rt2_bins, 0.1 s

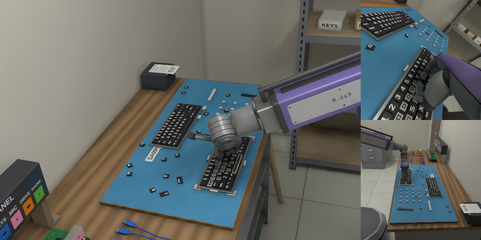R 527 -115 38, 10 -4 -99, -29 -96 1, 0, tips 19 35 105, 19 59 104, 7 32 70, -8 28 65, -17 31 56. Base. Camera 570 942 872, 6 -84 -54, -100 -1 -8

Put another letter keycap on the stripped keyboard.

0 127 130 126 128 128 125 255 128 128 128 128 128 128 128 128 128 128 128 128 128 128 128 128 128 128
